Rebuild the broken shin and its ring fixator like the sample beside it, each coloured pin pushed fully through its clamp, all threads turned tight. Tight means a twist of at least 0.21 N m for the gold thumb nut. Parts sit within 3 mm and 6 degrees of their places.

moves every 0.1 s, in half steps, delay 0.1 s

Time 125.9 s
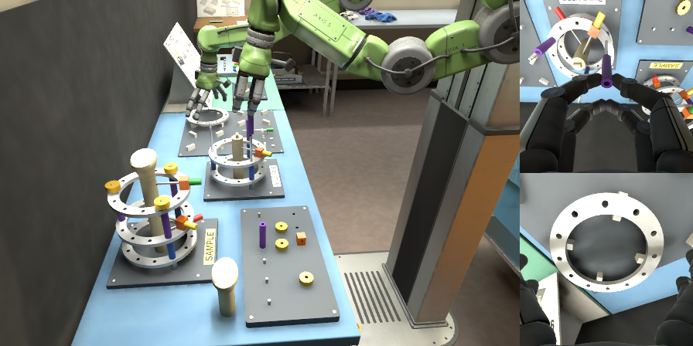C533 R453630561488599506456500410126t518405632i518595633m482595633r482405633e531545537 L491583449476597498507500400007t518512646i518488647m482494645r482505645e575552429

L502542498
L502556498
L500562498
L502558498
L502546498
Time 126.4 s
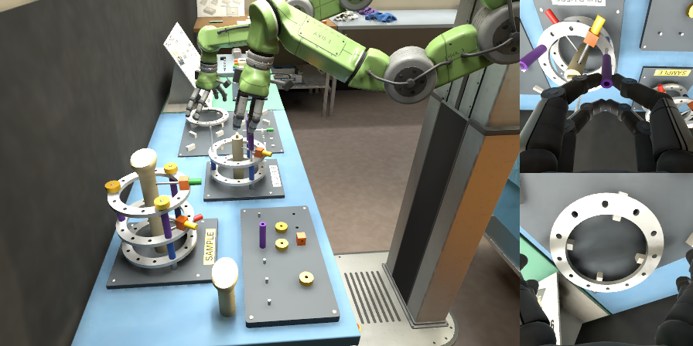C533 R452630561488599506456500410126t518405632i518595633m482595633r482405633e531545537 L491597449476597498507500400007t518512646i518488647m482494645r482505645e578557429

L502532498
L502522498
L502516498
L502510498
hold
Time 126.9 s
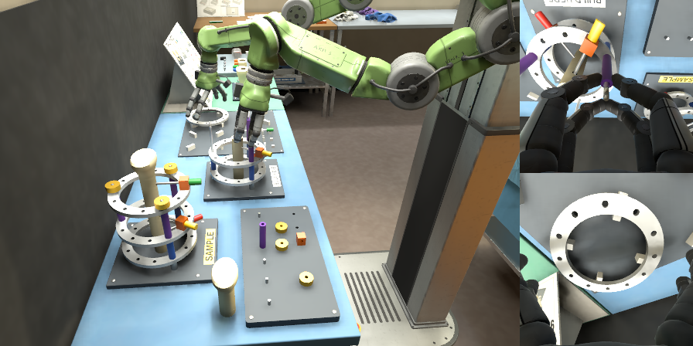C533 R453630561488599506456500410126t518405632i518595633m482595633r482405633e531545537 L491603449476597498507500400007t518512646i518488647m482494645r482505645e579559428

hold
L502500498t500493497i500511496m500509496r500491496
L502498498t500499500i500501500m500501500r500499500
Lt500501500i500499500m500499500r500501500
Lt500501500i500498500m500499500r500501500
Lt500502499i500498499m500498499r500502499
Lt500503500i500498500m500498500r500502500
Lt500507500i500494500m500490500r500511500
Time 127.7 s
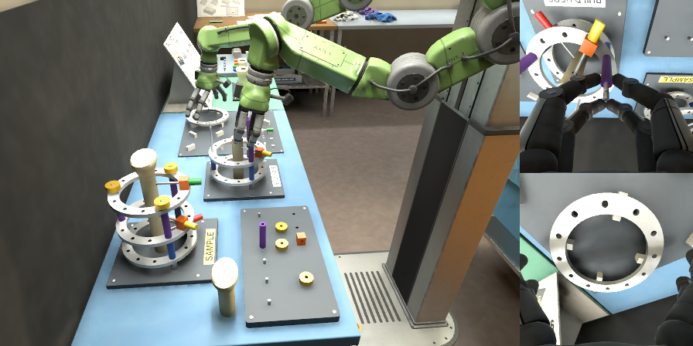C533 R452630561488599506456500410126t518405632i518595633m482595633r482405633e531545537 L491603449476597498507500400013t518514646i518486647m482492646r482507646e579559428

L502486498i500495500m500490501r500511501
L503472496t500503500m500491501
L503446493500498500500
L503426484500496500500r500502500
L507438454500490500500
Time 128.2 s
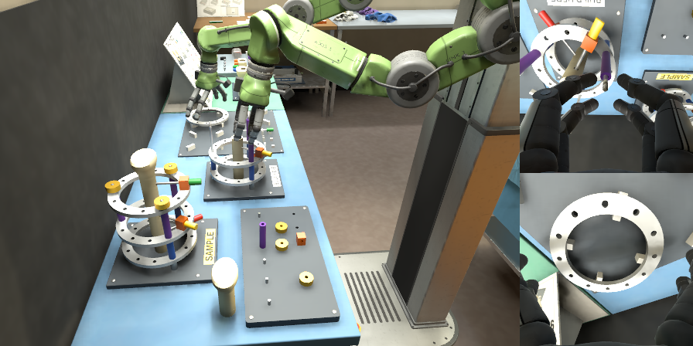C533 R452630561488599506456500410126t518405632i518595633m482595633r482405633e531545537 L492595448475597498508500400023t518520647i518480647m482481647r482518647e578556428

L511470421500486500500r500501500
L516498399500484500500
L517512393500482500500
L514520395500482500500
L514526397500482502500
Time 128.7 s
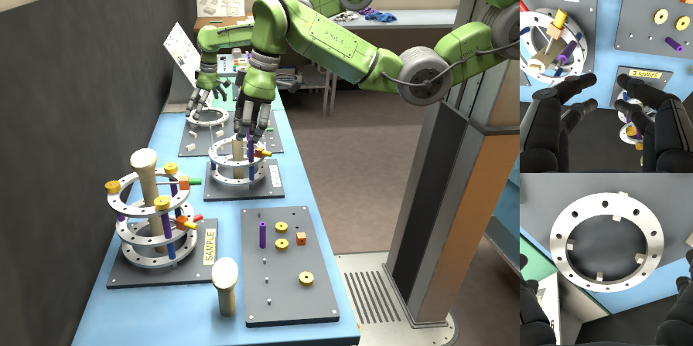C533 R453630561488599506456500410126t518405632i518595633m482595633r482405633e531545537 L494591427476597495521500402023t518520647i518480647m482481647r482519647e583556423

L515530401498482502500
L515534403498482502500
L514542405498482500500
L511550411500482502500
L510564427500484502500
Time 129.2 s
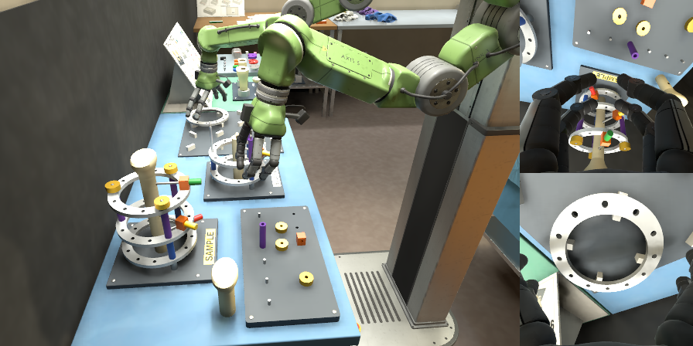C533 R453630561488599506456500410126t518405632i518595633m482595633r482405633e531545538 L498600401476597491536500407023t518520647i518480647m482481647r482519647e586560419

L509574445498484502500
L506566469498488500500
L503548486
L502526498
hold
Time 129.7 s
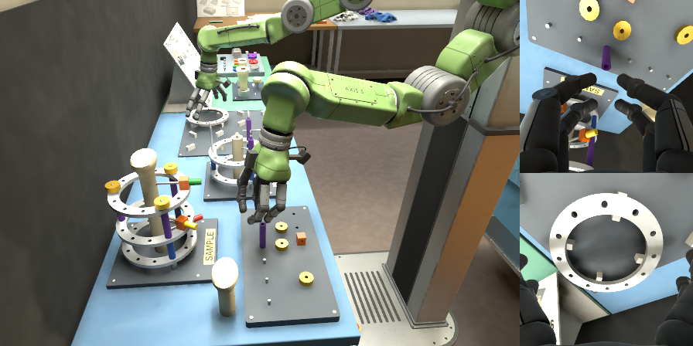C533 R452630561488599506456500410126t518405632i518595633m482595633r482405633e531545537 L499616391477597489545500411023t518520647i518480647m482481647r482519647e588564419

hold
hold
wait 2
L502500500
L500500500
hold
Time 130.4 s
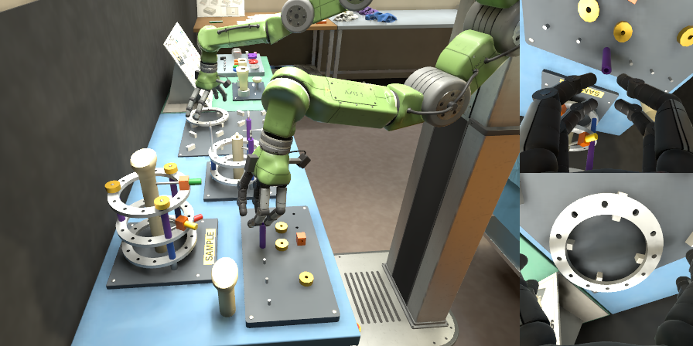C533 R452630561488599506456500410126t518405632i518595633m482595633r482405633e531545537 L499616391477597489545500411023t518520647i518480647m482481647r482519647e588564419

hold
hold
L504512501500498502500
L504524501
L502530500
L502528498t500497500i500503500m500503500r500497500
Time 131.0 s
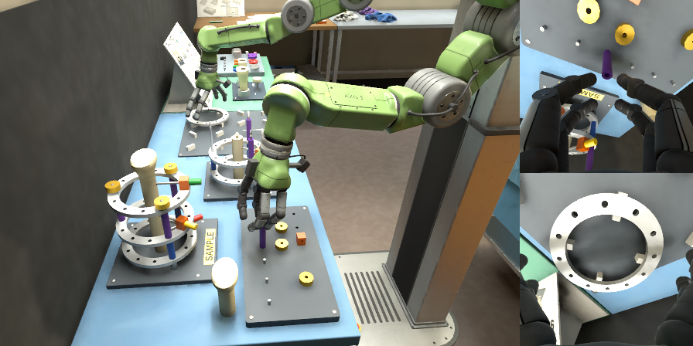C533 R453630561488599506456500410126t518405632i518595633m482595633r482405633e531545537 L499620392476596488545500411023t518520647i518480647m482481647r482519647e588565419

L502520498t500495500i500505500m500505500r500495500
L502510500t500495500i500505500m500505500
L502502500t500495500i500505500m500505500r500495500
Lt500495500i500505500m500505500r500495500
Lt500495500i500505500m500505500r500495500
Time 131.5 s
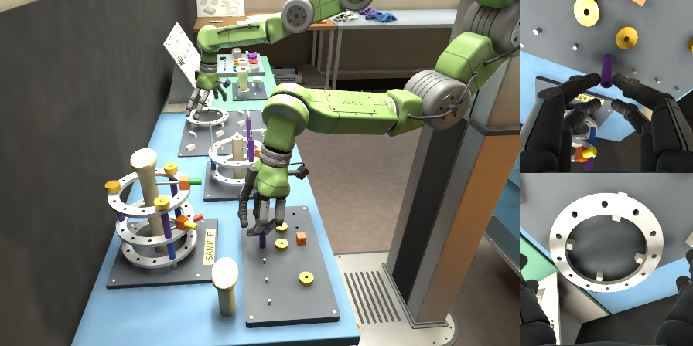C533 R452630561488599506456500410126t518405632i518595633m482595633r482405633e531545537 L499623392476596488545500411011t518513647i518486647m482487647r482513647e588565419

Lt500500499i500501500m500505500r500495500
Lt500501499m500505500r500495500
Lm500505500r500495500
Lt500499500i500503499m500501500r500499500
Lt500494498i500510496m500507496r500493496
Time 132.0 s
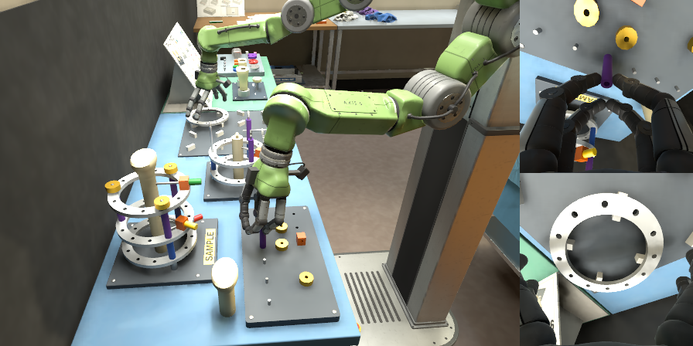C533 R452630561488599506456500410126t518405632i518595633m482595633r482405633e531545537 L499623392476596488545500411011t518514646i518486647m482493647r482507647e588565419

Lt500488495i500517492m500514492r500486492
Lt500485494i500521491m500518490r500482490
Lt500486494i500519491
L502496498
L502484498
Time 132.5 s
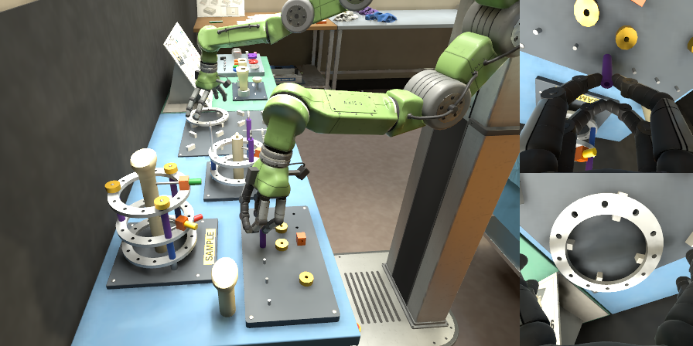C533 R453630561488599506456500410126t518405632i518595633m482595633r482405633e531545537 L499623391476596488545500411007t518512646i518489646m482495645r482505645e589565419

L501464504
L492442521500506500500
L482424541500510500500
L472422562500512500500
L467428577500514500500
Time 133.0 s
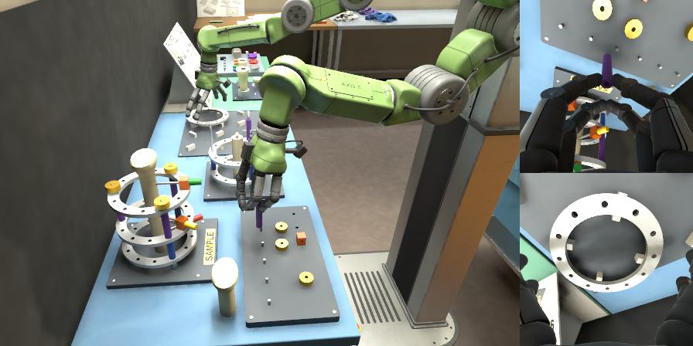C533 R453630561488599506456500410126t518405632i518595633m482595633r482405633e531545537 L495608399475596489540500409007t518512646i518489646m482495645r482505645e586562419

L461436584500514500500
L461440586500514500500
L461444586502514500500
L461444586502514500500
L460446588502514500500
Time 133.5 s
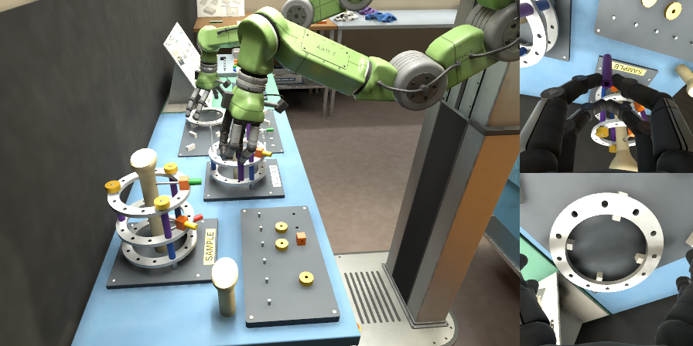C533 R452630561488599506456500410126t518405632i518595633m482595633r482405633e531545537 L484593422474596492529500404007t518512646i518489646m482495645r482505645e575555423

L460446588500514500500
L460444588502514500500
L460446588502514500500
L458448588502514500500
L458452590500514500500
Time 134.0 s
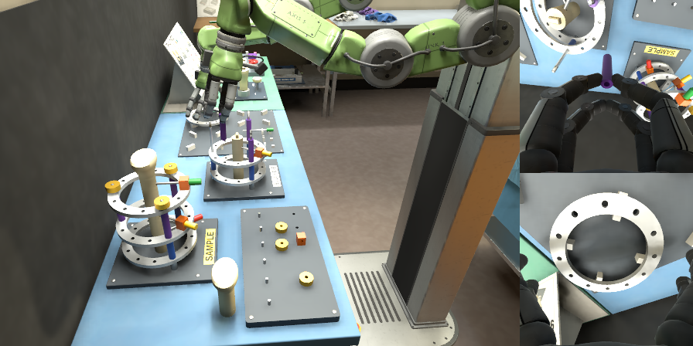C533 R452630561488599506456500410126t518405632i518595633m482595633r482405633e531545537 L473580445474596495517500401007t518512646i518489646m482495645r482505645e561546431

L460464590500514500500
L463482585502512502500
L477508555502510502500
L492524521
L502522500
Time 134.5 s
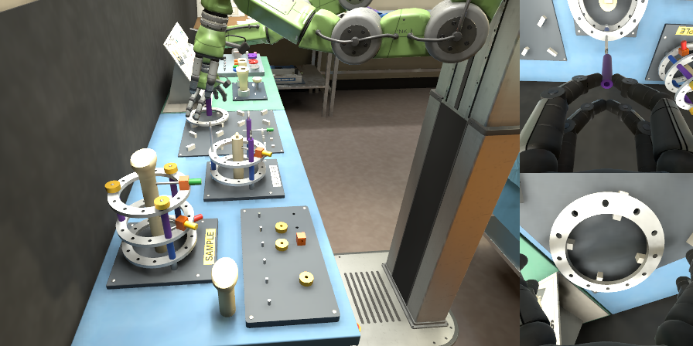C533 R452630562488599506456500410126t518405632i518595633m482595633r482405633e532545537 L465577462473596497508499400007t518512646i518489646m482495645r482505645e552540439

hold
L503500496
hold
hold
L502502498502500498500
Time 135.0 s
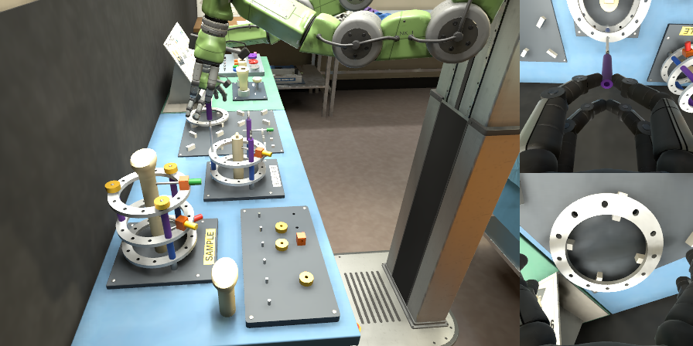C533 R452630561488599506456500410126t518405632i518595633m482595633r482405633e532545537 L465579462473596498508500400007t518512646i518489646m482495645r482505645e552541439

L501506496
L501510494
L503510494
L505510497
L502508498
